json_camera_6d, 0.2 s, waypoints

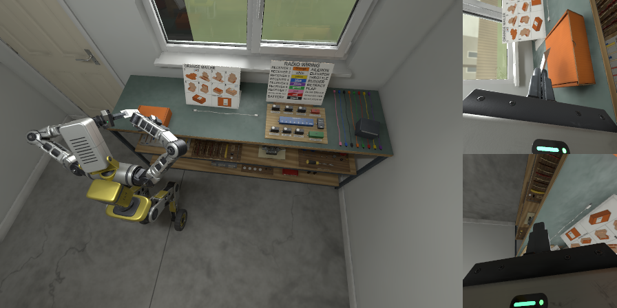R -403 -153 1243, 50 17 85, -41 -82 40, 0. L -718 -262 1319, 76 -37 53, -23 60 76, 0. Base. Camera 1233, -5 -44 -90
{"right": {"position": [-0.403, -0.153, 1.243], "rotation": [-0.765, 0.547, 0.340, -0.408, -0.820, 0.400], "gripper": 0.000}, "left": {"position": [-0.718, -0.262, 1.319], "rotation": [0.604, 0.703, -0.375, -0.230, 0.604, 0.763], "gripper": 0.000}, "base": [0.000, 0.000, 0.000]}

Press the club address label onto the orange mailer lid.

{"right": {"position": [-0.408, -0.174, 1.260], "rotation": [-0.847, 0.456, 0.273, -0.356, -0.869, 0.344], "gripper": 0.000}, "left": {"position": [-0.698, -0.267, 1.327], "rotation": [0.715, 0.616, -0.329, -0.192, 0.626, 0.756], "gripper": 0.000}, "base": [0.000, 0.000, 0.000]}
